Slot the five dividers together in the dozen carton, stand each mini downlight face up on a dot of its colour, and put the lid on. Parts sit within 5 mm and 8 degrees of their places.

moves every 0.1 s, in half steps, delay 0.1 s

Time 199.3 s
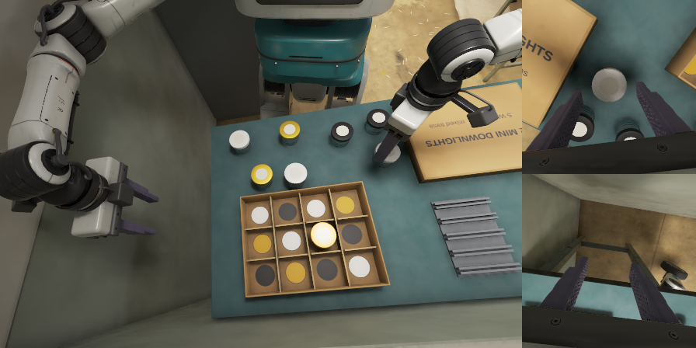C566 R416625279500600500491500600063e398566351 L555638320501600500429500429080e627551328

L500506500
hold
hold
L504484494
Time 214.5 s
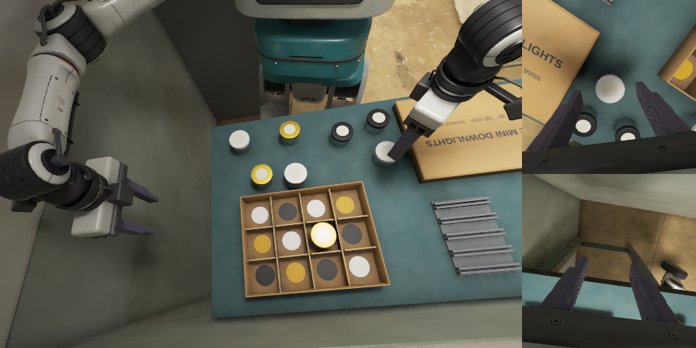C566 R416625279500600500491500600063e398566352 L560625315500600500430500429080e632548335

L524426478
L518446482
L512464488
L506482494
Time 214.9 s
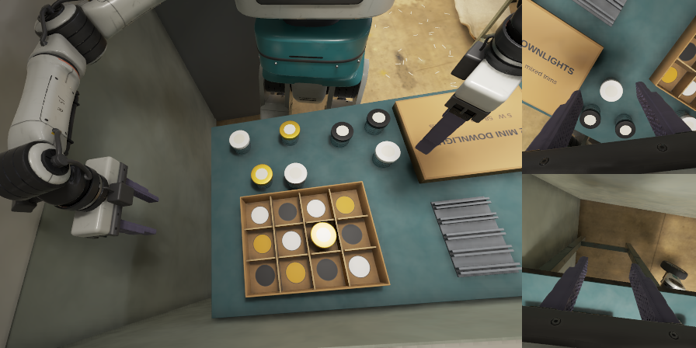C566 R416625279500600500491500600063e398566352 L565608310500600500430500429080e634546339

hold
L500500500
hold
L498504502
L494516506
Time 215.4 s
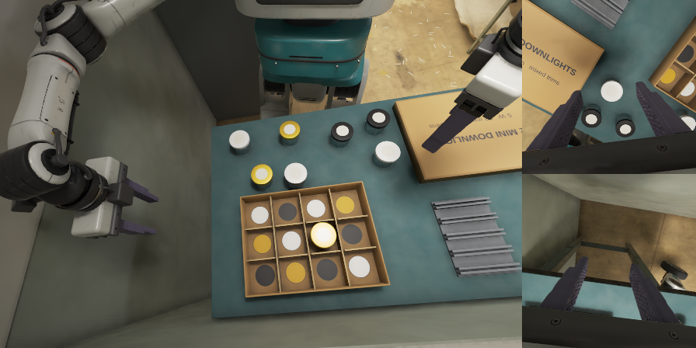C566 R416625279500600500491500600063e398566352 L566606309500600500430500429080e634545340

L488532512
L480552518500502500500
L472570526
L469584531e484506474
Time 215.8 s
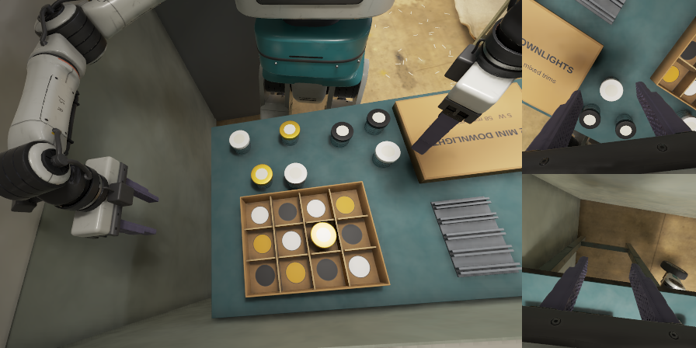C566 R416625279500600500491500600063e398566351 L563613312500600500430500429080e633546338

L469592533e477506468
L474586526e477512466
L480574518e477516468
L488556510e486514478
